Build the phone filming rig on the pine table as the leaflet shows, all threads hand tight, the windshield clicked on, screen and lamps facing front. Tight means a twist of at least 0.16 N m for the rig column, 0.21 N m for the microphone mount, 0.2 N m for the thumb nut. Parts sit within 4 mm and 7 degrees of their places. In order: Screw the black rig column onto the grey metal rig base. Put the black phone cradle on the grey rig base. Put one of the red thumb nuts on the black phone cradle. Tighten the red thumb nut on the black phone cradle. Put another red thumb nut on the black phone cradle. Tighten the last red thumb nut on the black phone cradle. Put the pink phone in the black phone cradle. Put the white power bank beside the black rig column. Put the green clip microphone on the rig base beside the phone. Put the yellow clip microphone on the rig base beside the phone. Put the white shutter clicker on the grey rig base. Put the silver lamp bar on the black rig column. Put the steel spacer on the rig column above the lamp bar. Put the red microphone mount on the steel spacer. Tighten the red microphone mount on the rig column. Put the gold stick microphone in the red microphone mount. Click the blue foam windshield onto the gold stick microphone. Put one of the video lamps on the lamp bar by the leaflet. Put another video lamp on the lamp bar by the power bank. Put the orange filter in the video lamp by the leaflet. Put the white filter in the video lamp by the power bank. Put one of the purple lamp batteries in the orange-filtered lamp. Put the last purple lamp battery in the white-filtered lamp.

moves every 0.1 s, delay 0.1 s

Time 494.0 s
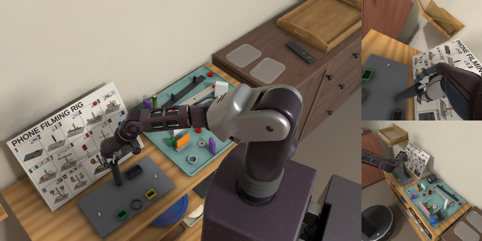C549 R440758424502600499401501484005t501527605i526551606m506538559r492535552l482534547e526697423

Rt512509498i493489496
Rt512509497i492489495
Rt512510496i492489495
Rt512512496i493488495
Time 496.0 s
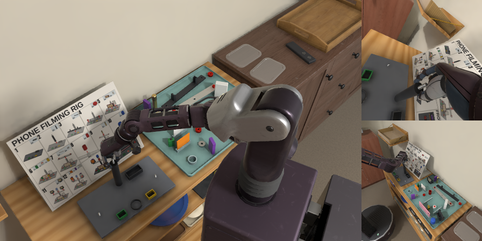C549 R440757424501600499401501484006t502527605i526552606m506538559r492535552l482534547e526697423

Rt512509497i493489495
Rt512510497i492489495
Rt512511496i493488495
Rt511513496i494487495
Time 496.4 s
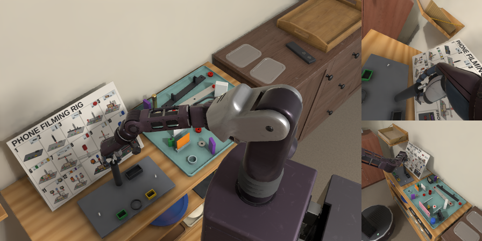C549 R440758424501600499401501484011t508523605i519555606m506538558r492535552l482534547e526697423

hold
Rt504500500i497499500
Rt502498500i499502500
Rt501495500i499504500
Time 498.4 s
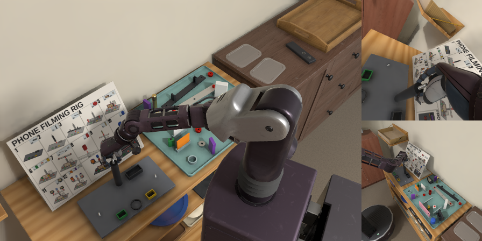C549 R440758424501600499401501484011t508523605i518555606m506538558r492535552l482534547e526697423

Rt509514496i498486496
Rt503499500i498501500
Rt502496500i498504500
Rt500496500i499504500
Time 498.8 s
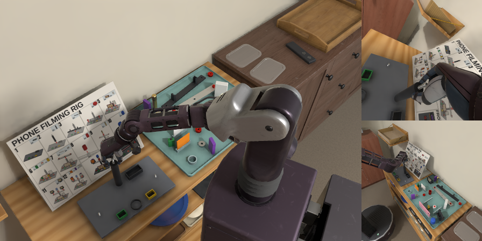C549 R440758424501600499401501484014t514521605i513557606m506538559r492535552l482534547e526697423

Rt495497500i504502500
R500500499t488501500i511499500
Rt485505500i515494500
Rt487507500i512493500
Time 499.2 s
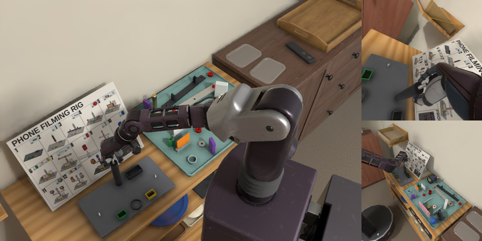C549 R440758424502600499401501484018t507518605i520559606m506538559r492535552l482534547e526697423

Rt495509499i504492499
Rt505512499i497489498
Rt510514498i492486496
Rt512508500i493489497
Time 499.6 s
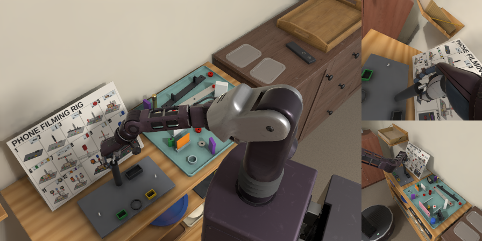C549 R440758424502600499401501484004t500528605i527551606m506538559r492535552l482534547e526697423

hold
Rt511507499i493490496
Rt512508498i493490496
Rt512509497i492489495
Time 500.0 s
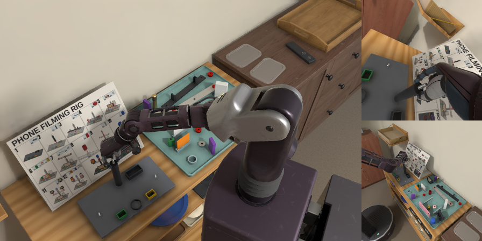C549 R440758424501600499401501484006t503526605i525552606m506538559r492535552l482534547e526697423

Rt512510496i493489495
Rt512512496i494488495
Rt511513496i495487496
hold
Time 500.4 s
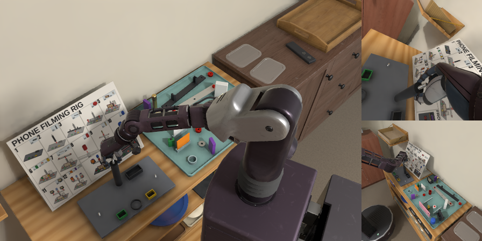C549 R440758424501600499401501484012t510523605i517556606m506538559r492535552l482534547e526697423

Rt504500500i496500500
Rt502497500i498502500
Rt502495500i499504500
Rt498497500i502503500
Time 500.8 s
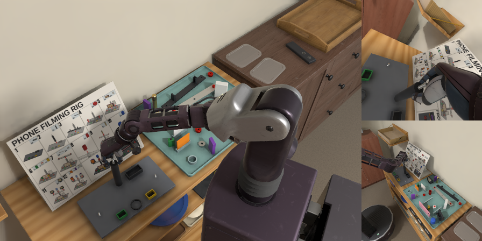C549 R440758424501600499401501484015t514520605i512558606m506538559r492535552l482534547e526697423

Rt492499500i509500500
Rt486504500i514496500
Rt485507500i513493500
Rt491508499i507492499
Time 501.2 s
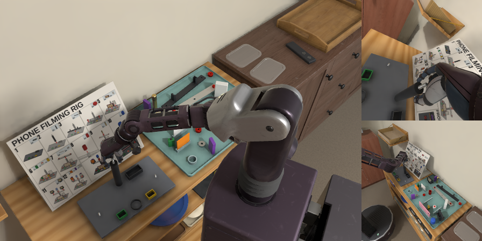C549 R440758424502600499401501484016t504519605i524558606m506538559r492535552l482534547e526697423

Rt501510499i500490498
Rt509513499i494487497
Rt510513499i492487496
Rt511508500i493490497
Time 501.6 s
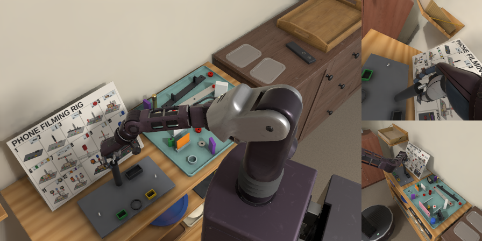C549 R440758424502600499401501484004t501528605i527550606m506538559r492535552l482534547e526697423

Rt511508499i493490496
Rt512508498i493490496
Rt512509498i492490496
Rt512510497i492489495
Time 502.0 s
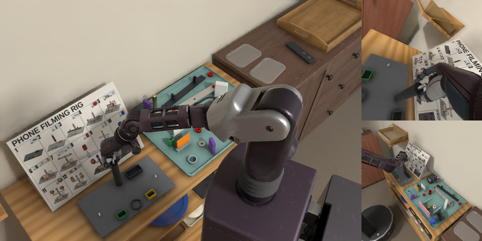C549 R440758424502600499401501484007t503526605i524553606m506538559r492535552l482534547e526697423

Rt512511496i493488495
Rt511512496i494487495
Rt510513496i496486496
Rt508514496
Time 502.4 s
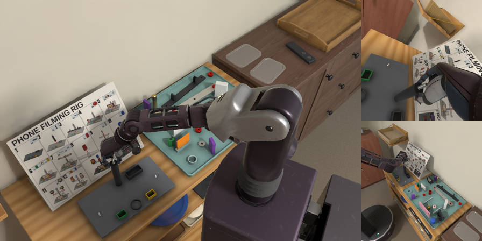C549 R440758424501600499401501484012t511522605i515556606m506538559r492535552l482534547e526697423

Rt503498500i498501500
Rt501495500i499504500
Rt499495500i501504500
Rt494498500i506502500
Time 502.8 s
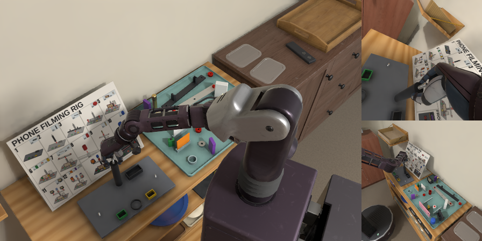C549 R440758424502600499401501484017t515519605i512559606m506538559r492535552l482534547e526697423

Rt487502500i512498500
Rt484506500i514494500
Rt489508500i510493500
Rt498510499i503491499
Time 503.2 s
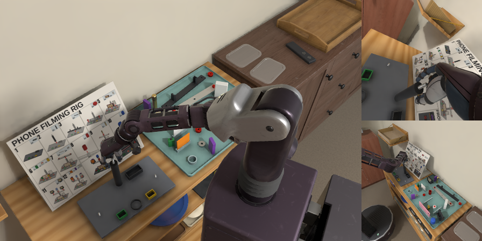C549 R440758424502600499401501484014t500521606i526557606m506538559r492535552l482534547e526697423

Rt507512499i496488497
Rt510513498i492486496
Rt511508500i493489497
Rt511507499
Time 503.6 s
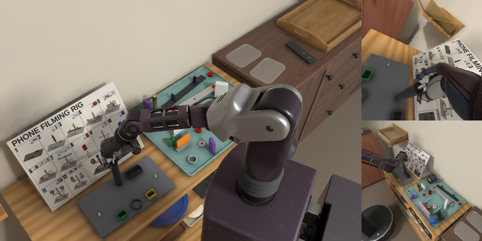C549 R440758424502600499401501484003t501528605i527551606m506538559r492535552l482534547e526697423

Rt512507499i493490496
Rt512508498i492490496
Rt512509497i492489495
Rt512511496i493489495
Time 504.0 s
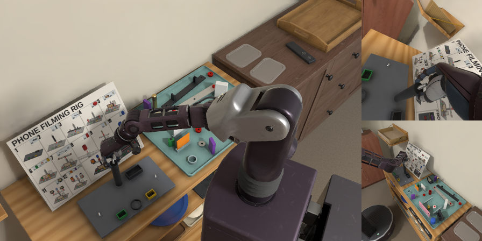C549 R440758424501600499401501484009t505524605i523553606m506538559r492535552l482534547e526697423

Rt511512496i494488495
Rt510513496i495487496
hold
Rt503499500i496500500
